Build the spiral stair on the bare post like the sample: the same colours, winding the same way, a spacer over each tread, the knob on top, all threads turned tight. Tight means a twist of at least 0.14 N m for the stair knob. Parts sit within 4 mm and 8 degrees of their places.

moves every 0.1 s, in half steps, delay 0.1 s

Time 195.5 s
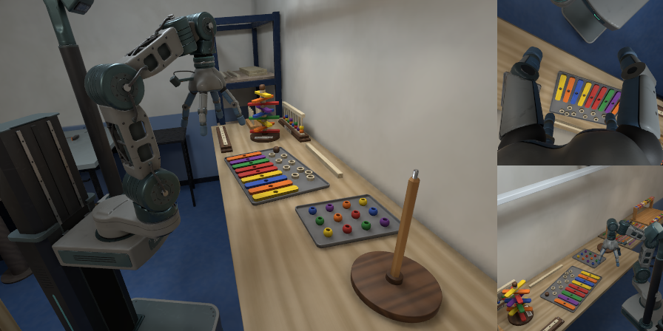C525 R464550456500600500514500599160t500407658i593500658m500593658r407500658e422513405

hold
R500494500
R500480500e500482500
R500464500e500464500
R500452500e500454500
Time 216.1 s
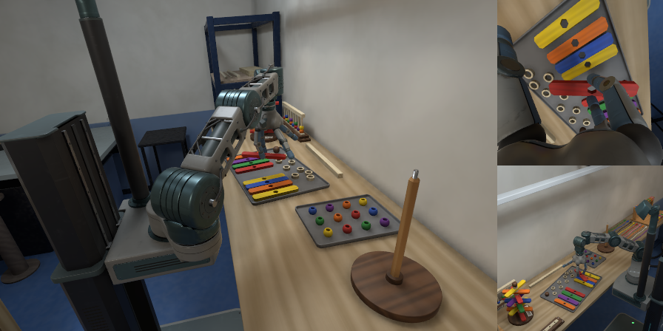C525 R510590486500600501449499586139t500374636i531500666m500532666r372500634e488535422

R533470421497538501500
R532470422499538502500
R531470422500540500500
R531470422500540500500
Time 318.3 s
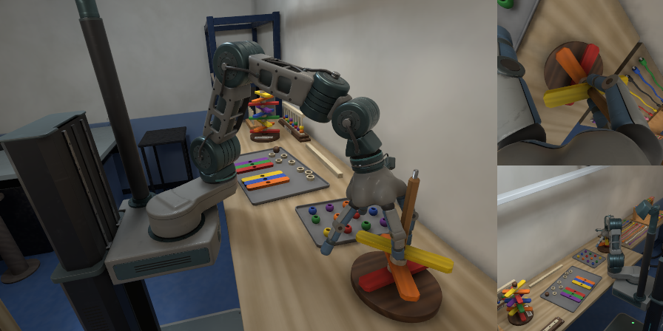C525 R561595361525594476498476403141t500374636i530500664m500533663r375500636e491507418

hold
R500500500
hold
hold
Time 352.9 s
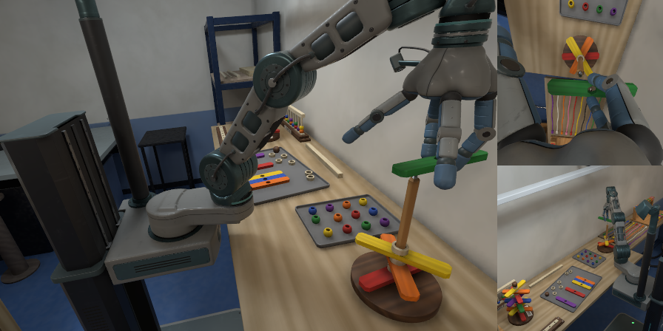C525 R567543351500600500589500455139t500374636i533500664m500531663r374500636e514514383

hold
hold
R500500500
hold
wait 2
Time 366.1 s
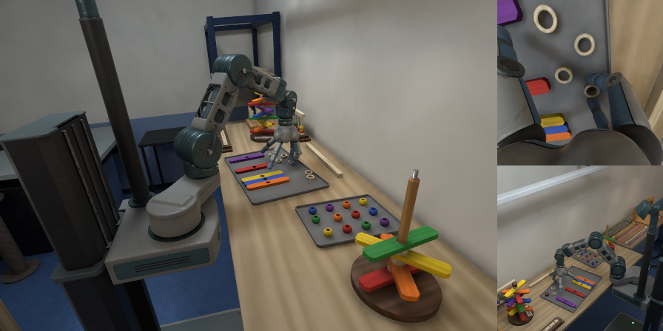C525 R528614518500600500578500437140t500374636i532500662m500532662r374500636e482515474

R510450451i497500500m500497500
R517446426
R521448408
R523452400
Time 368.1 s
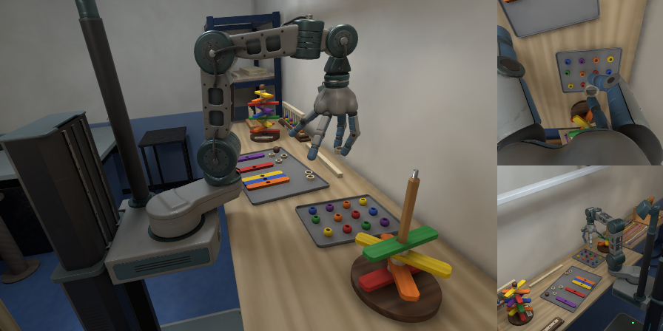C525 R550564422500600500578500438139t500374636i532500663m500532663r374500636e477501430

R517466426
R513474444
R514476451e518500453
R517468435e520498434
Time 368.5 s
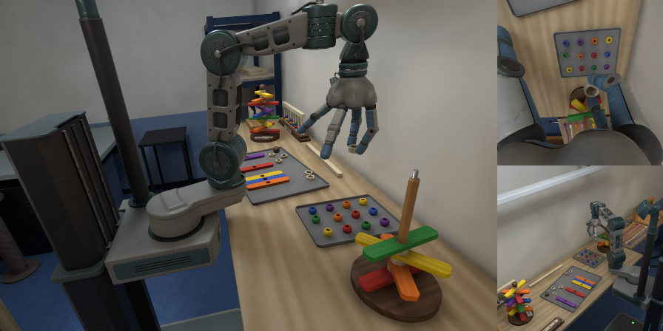C525 R553557408500600500578500437139t500374636i532500663m500532663r374500636e483501424

R520460410e531502435
R521456399
R522456402
R523462396
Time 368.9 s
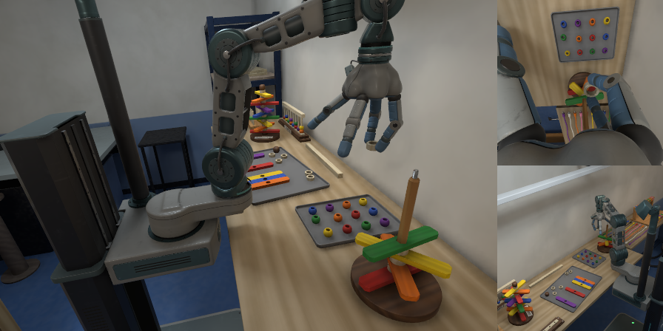C525 R557549390500600500578500437139t500374636i532500663m500532663r374500636e489501411

R524470389
R525478390
R527488391
R525498397
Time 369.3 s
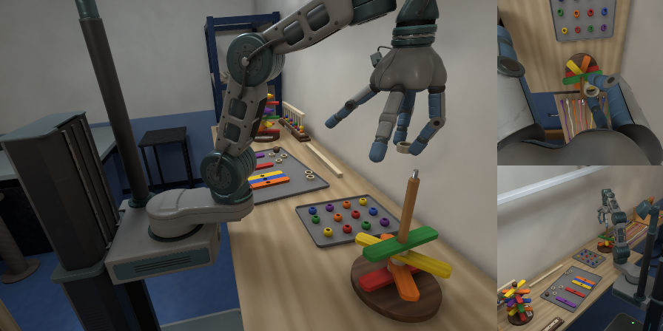C525 R562542367500600500578500437139t500374636i532500663m500532663r374500636e500505397

R521504408
R516506433
R510506456
R505504480
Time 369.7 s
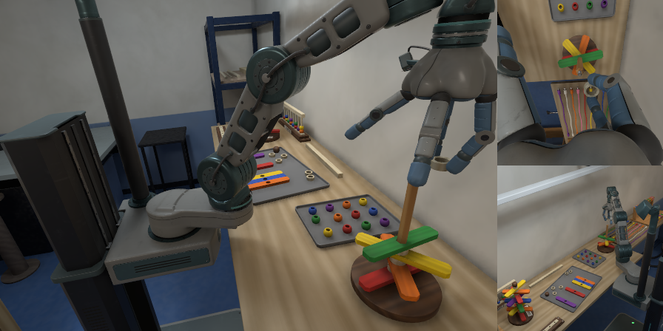C525 R566543350500600500578500437139t500374636i532500663m500532663r374500636e510511382

hold
hold
R500500500
hold
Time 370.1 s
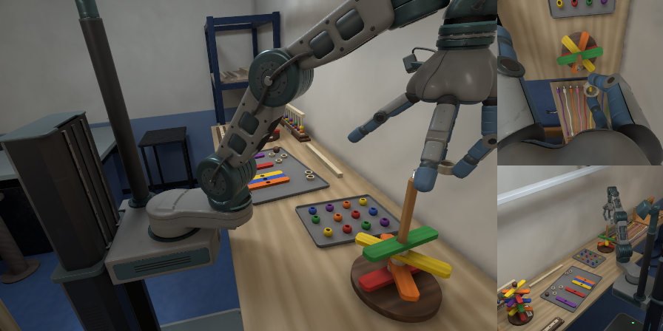C525 R567543349500600500578500437139t500374636i532500663m500532663r374500636e511512380

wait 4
R490500511
R481502522
R470502535
R468506536
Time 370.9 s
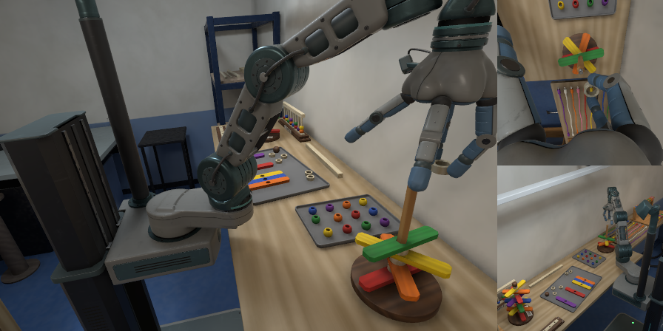C525 R565544351500600500578500437139t500374636i532500663m500532663r374500636e508510383

R476516526
R487526514
R496528505
R500524500
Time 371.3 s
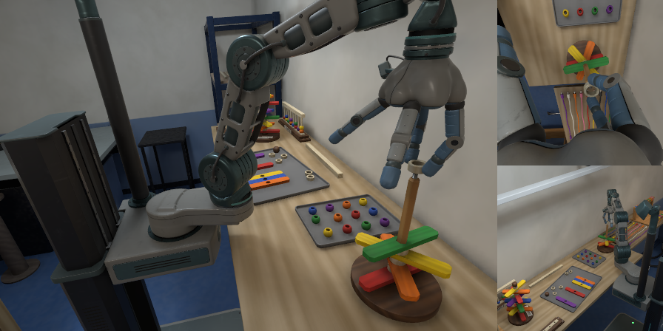C525 R560547356500600500578500437139t500374636i532500663m500532663r374500636e501505390

R500520500
R500518500
hold
R500502500
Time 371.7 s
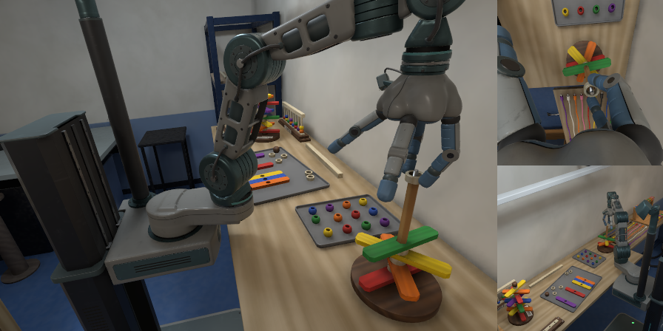C525 R560552356500600500578500437139t500374636i532500663m500532663r374500636e500505392

hold
hold
R500518500
R500538500
R500562500
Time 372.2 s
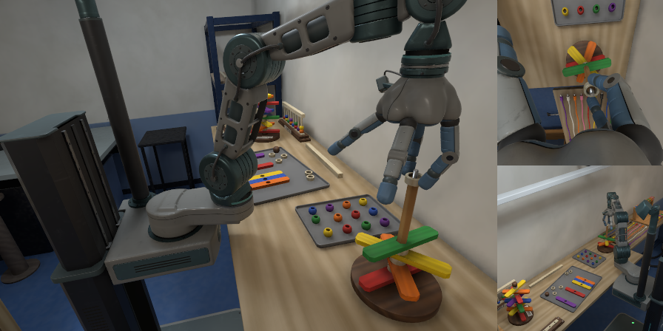C525 R560553356500600500578500437139t500374636i532500663m500532663r374500636e499505392

R500578500
R500574500499498497500
R498560499501500494500
R496540500501500485500
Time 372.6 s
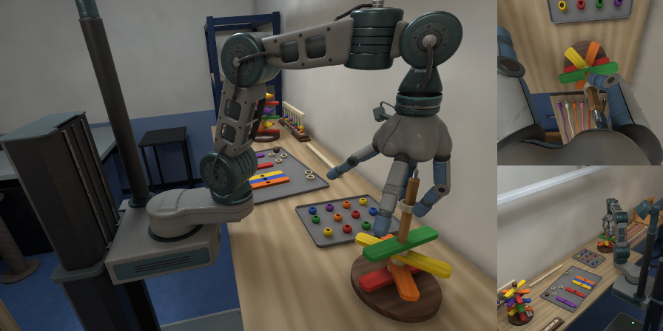C525 R560568356500600500578500438139t500374636i532500663m500532663r374500636e498504394

R494528499502500477500
R493520501502500472500
R496520500505500471500
R496522500505500471500
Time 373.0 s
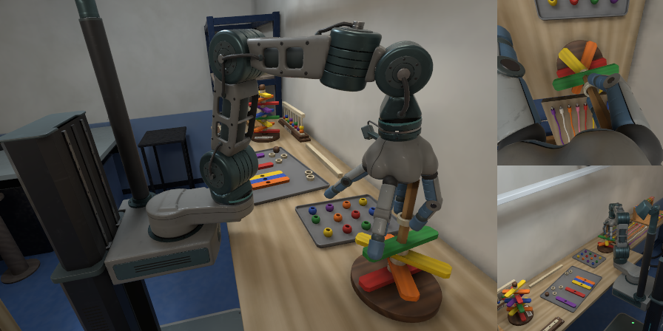C525 R559575356515599501577489438139t500374636i532500663m500532663r374500636e491502396

R496522500504500473500
R496530500502500481500
R498538499501500489500
R500540500
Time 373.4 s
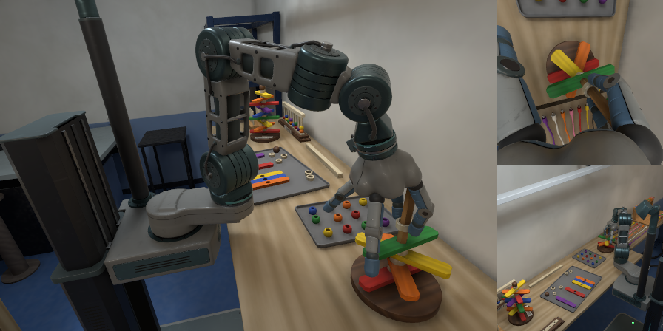C525 R559580356532595503574477437139t500374636i532500663m500532663r374500636e485501398

R500530500
R500516500
hold
hold
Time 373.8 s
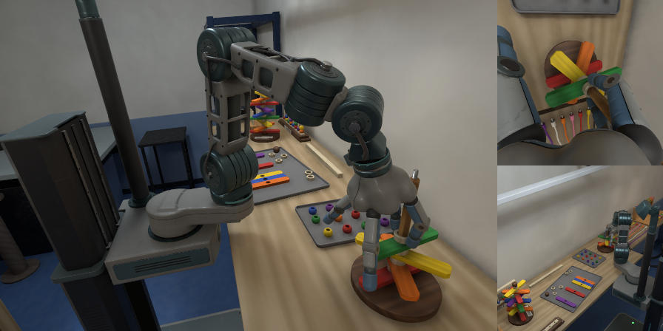C525 R559586356534594503574476437139t500374636i532500663m500532663r374500636e486501398

hold
R500500500i503500500m500503500
hold
hold
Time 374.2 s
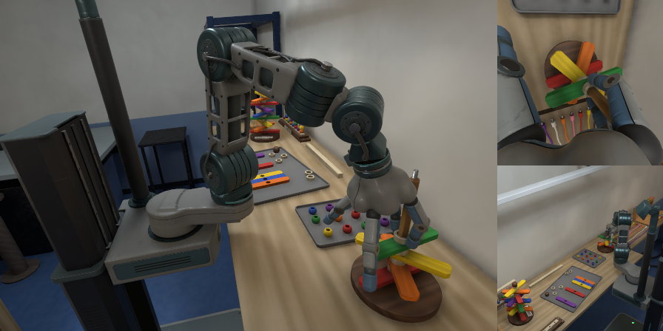C525 R559586356534594503574476437140t500374636i533500663m500532663r374500636e486501398

Ri503500500m500503500
Ri503500500m500503500
hold
Ri503500499m500503499
Ri503500499m500503499
Ri503500499m500503499
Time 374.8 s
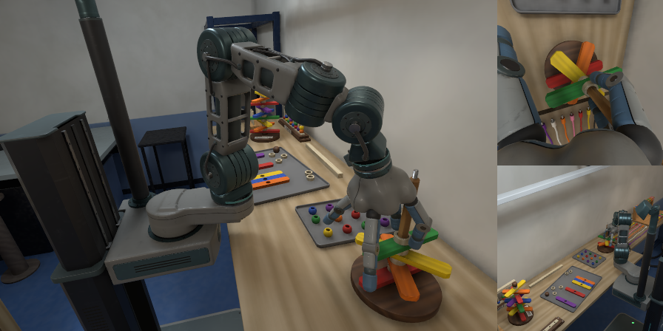C525 R559586356534594503574476437145t500374636i538500663m500537663r374500636e486501398

Ri503500499m500503499
Ri503500499m500503499
Ri503500499m500503499
Ri503500499m500503499
R494496499501500503500i503500498m500504498
R483490499501500507500i502500498m500502498
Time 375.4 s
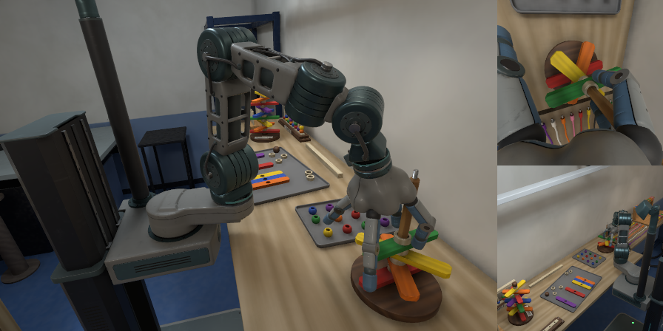C525 R559586356534594503574476437150t500374636i543500661m500542661r374500636e486501398

R464482496499500517500i500500498m500500498
R445472494496500527500i497500498m500497498
R433464497495498533500i497500498m500497498
R424464506496498536500
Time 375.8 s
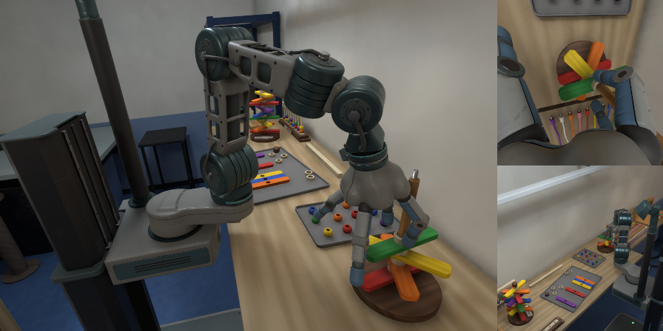C525 R552583355523597502576483437151t500374636i543500659m500543659r374500636e485501399

R427472527496498531500
R437486559495498524500
R448502586493496514500
R457512599494494508500
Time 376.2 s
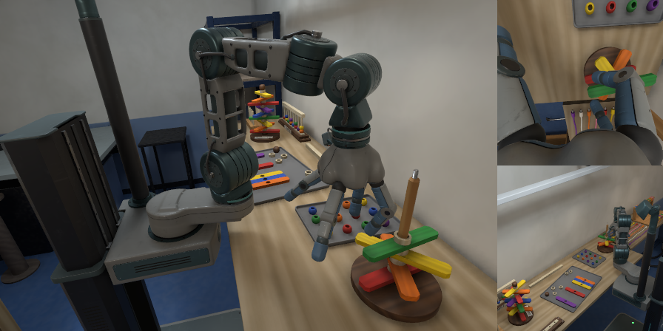C525 R537577361503600500579497439149t500374636i541500658m500541658r374500636e480500406

R464518605496494505500e448504573
R466520604496494503500
R468520604495494502500
R466518604495494502500
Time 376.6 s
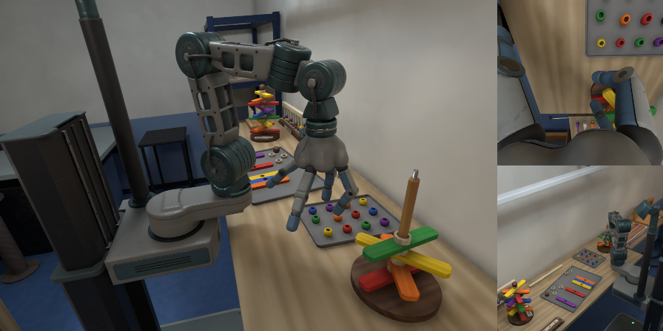C525 R529581382500600496581497442149t500374636i541500658m500541658r374500636e469501421

R466518604496494503500
R467518602497494501500
R467518602497494501500
R467518602497494501500
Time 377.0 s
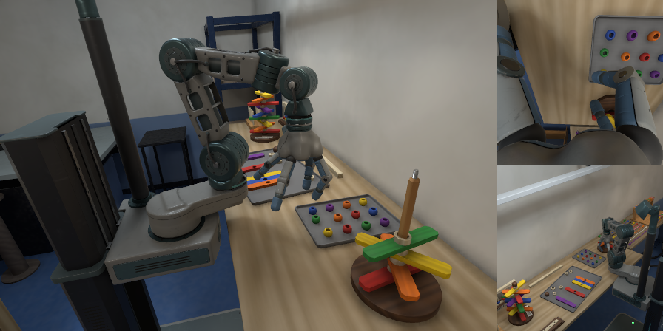C525 R522585403500600492584496445149t500374636i541500658m500541658r374500636e455503430

R469518603497494501500
R469518603497494501500
R467520602497494501500
R466520604497494501500
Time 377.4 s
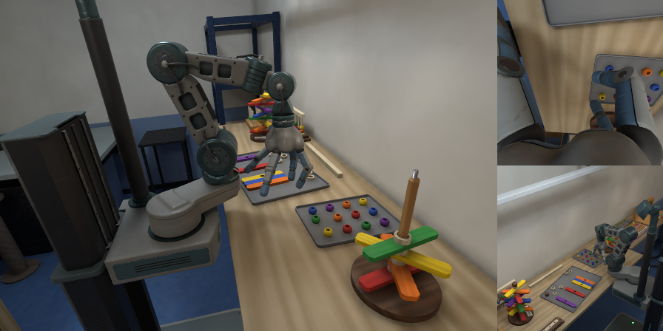C525 R515588424500599489586494449149t500374636i541500658m500541658r374500636e446504433

R467518602497494501500
R467518602496494500500
R467518602496494500500
R467518602497494501500
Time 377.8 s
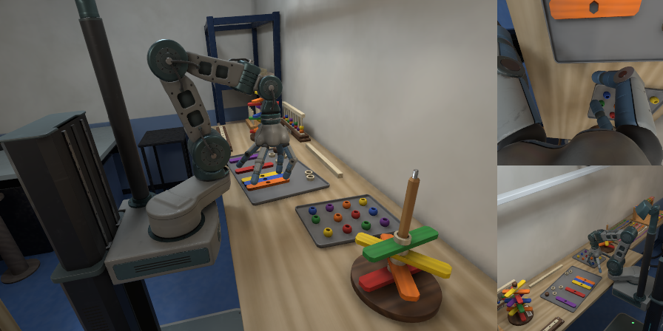C525 R508592446500599485588493453149t500374636i541500658m500541658r374500636e445502434

R470518601498494499500
R471520595498494499500
R477530577500494500500
R485544550
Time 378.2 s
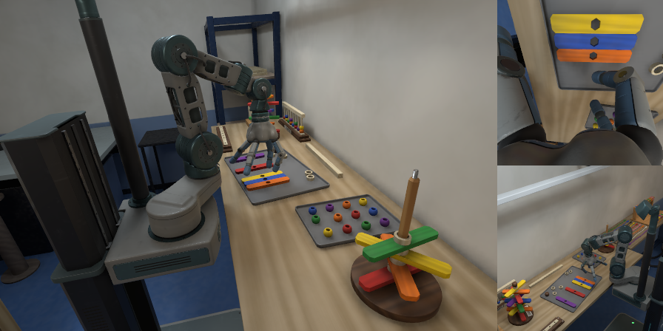C525 R501597467501598482590491456149t500374636i541500658m500541658r374500636e449501441

R492546525502498501500
R498538510
R499522502
R501510498
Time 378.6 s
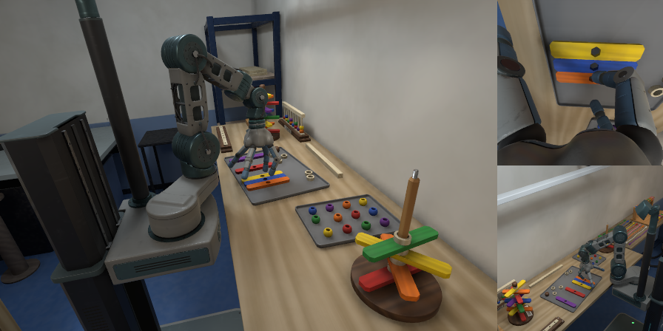C525 R499605474501598481590491458149t500374636i541500658m500541658r374500636e453500448

hold
R501500498500500500500
hold
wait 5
R497510501
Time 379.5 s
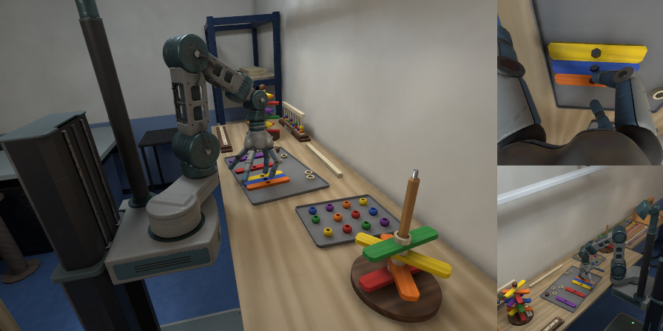C525 R499606474501598482590491458149t500374636i541500658m500541658r374500636e454500448

R497522501
R497530501
R502528501
R512518503500502500500
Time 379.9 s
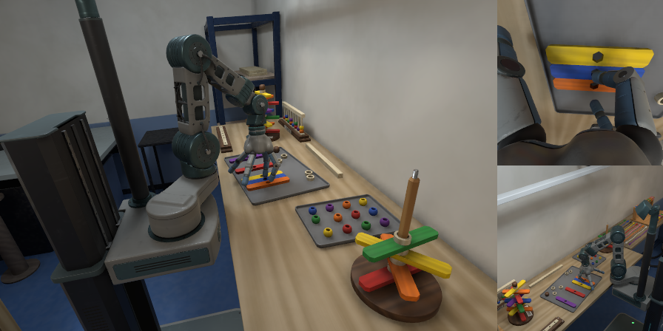C525 R499611474501598482590491458149t500374636i541500658m500541658r374500636e455501450

R522508506
R531502510
R535502510i502500500
R537500511
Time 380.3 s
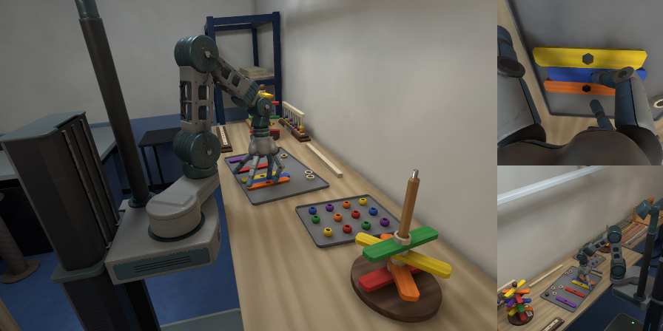C525 R504613476501598482590491457149t500374636i540500657m500541658r374500636e460501453

R535500510i503500501
R535500510i501500501
R535500510
R535500510
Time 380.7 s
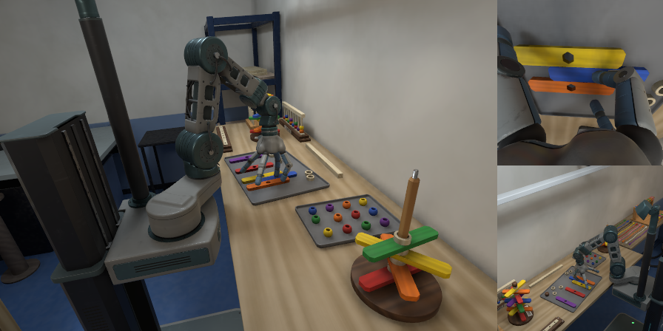C525 R511613478501598482590491457149t500374636i542500658m500541658r374500636e466503456

R535500510
R534500512i500500499
R534500512
R533500509
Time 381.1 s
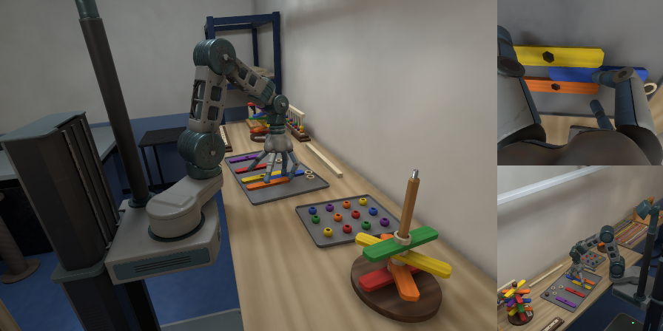C525 R518613480501598482590491457149t500374636i541500658m500541658r374500636e472504458

R531498508
R519486507
R505474504503500499500i501500501
R493474510509498500500
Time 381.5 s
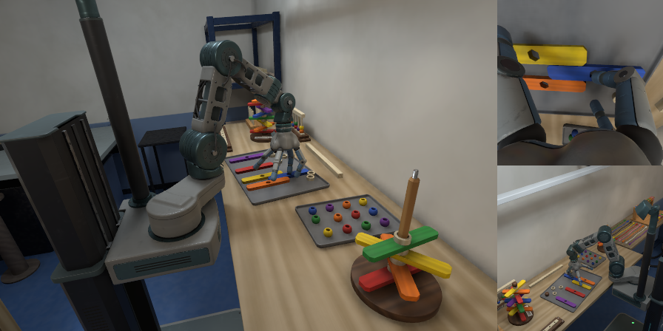C525 R523611482501598482590491457149t500374636i541500657m500541658r374500636e476505460

R492482516517498501500
R493488523521500501500
R495492524521500501500
R498498519517500501500
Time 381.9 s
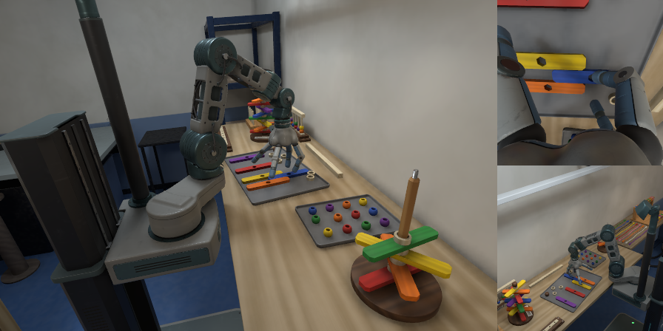C525 R522607486501600494590497457149t500374636i541500658m500541658r374500636e472504455

R499506511
R500506504504500500500
hold
hold
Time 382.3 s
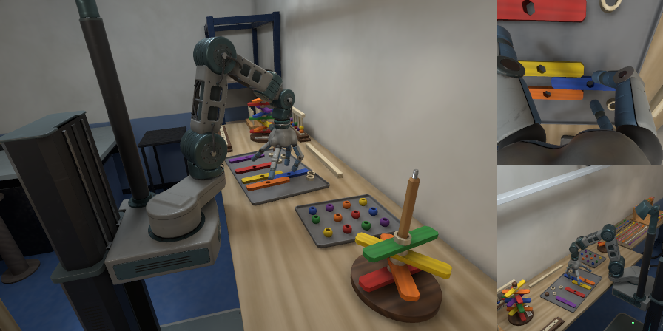C525 R521608488500600500590500457149t500374636i541500658m500541658r374500636e472503454

hold
hold
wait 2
R500508500500504500500
R500518500500506500500
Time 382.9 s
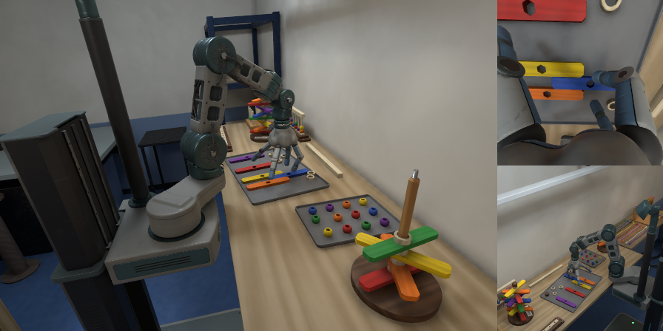C525 R522609488500600500590500456149t500374636i541500658m500541658r374500636e472503454

R500526500500506500500
R498528499500504500500
R498524499
R498518499500502500500
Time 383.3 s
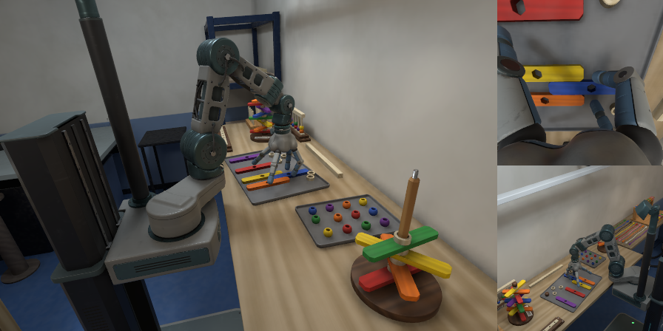C525 R521613488500600500588500453149t500374636i541500658m500541658r374500636e474504455

R500510500
hold
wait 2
Ri496500501m500496501
hold
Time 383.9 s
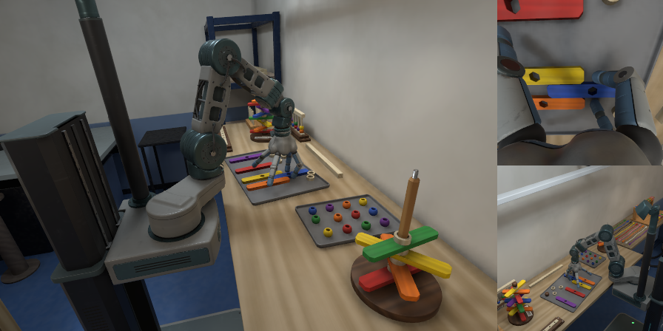C525 R521615488500600500588500453148t500374636i541500658m500541658r374500636e475505456

Ri496500501m500496501
Ri496500501m500496501
Ri496500501m500496501
Ri496500501m500496501
Ri496500501m500496501
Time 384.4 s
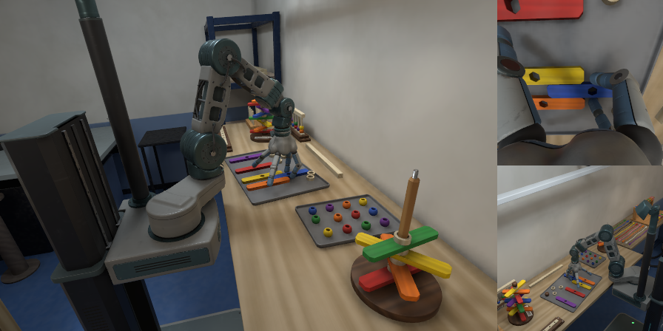C525 R521615488500600500588500453143t500374636i536500659m500536659r374500636e475505456

Ri496500501m500496501
Ri496500501m500496501
Ri496500501m500496501
hold
Ri496500501m500496501
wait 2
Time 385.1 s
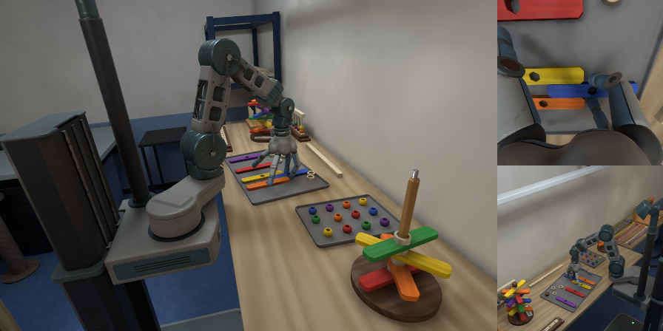C525 R521615488500600500588500453140t500374636i532500662m500532662r374500636e475504456

Ri496500501m500496501
hold
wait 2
R500502500
hold
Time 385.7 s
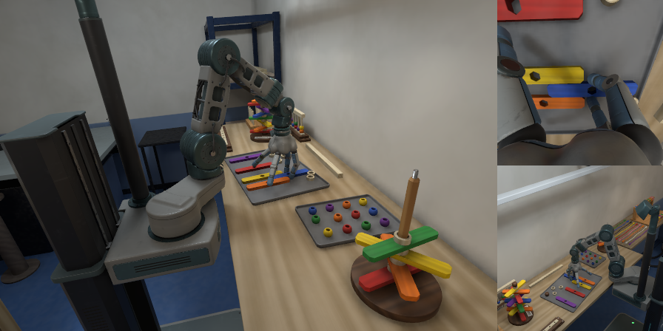C525 R521615488501600500588499453139t500374636i532500664m500532664r374500636e475504456

R500500500m500496499
hold
R500498500i495500499
R501494498
R501486498
R500482500
R500482500
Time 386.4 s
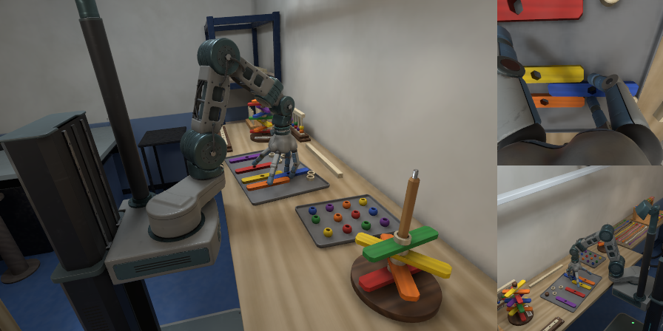C525 R522613488500600500588500453139t500374636i532500664m500532664r374500636e474504455

R500488500
hold
R500498500
hold
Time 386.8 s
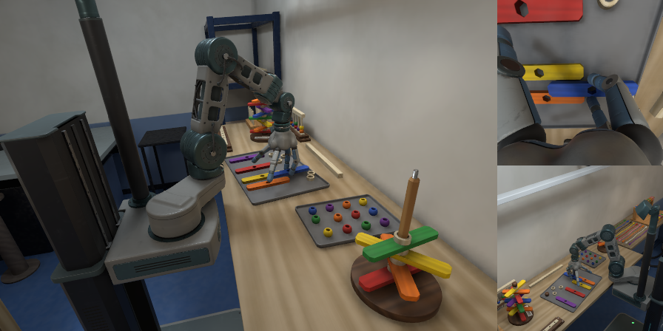C525 R521611488500600500588500453140t500374636i532500664m500532664r374500636e473504455

hold
hold
R501484498
R502468492500504500500
R505454471500512500500
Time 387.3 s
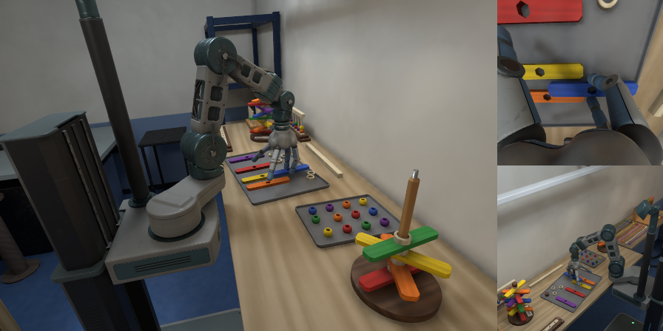C525 R522608488500600500588500453140t500374636i532500664m500532664r374500636e473503454

R510450451500522500500
R516450434500532500500
R518452424499536502500
R519454418499538502500e475494473
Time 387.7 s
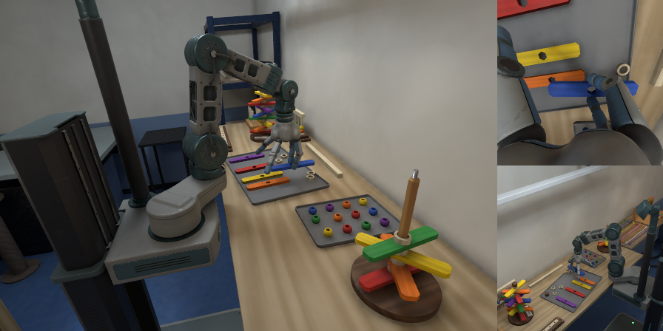C525 R524598477501600500578500438140t500374636i532500664m500532664r374500636e467501447

R519456418499538502500
R518456420500540500500
R521456419498540499500
R522456417497538501500
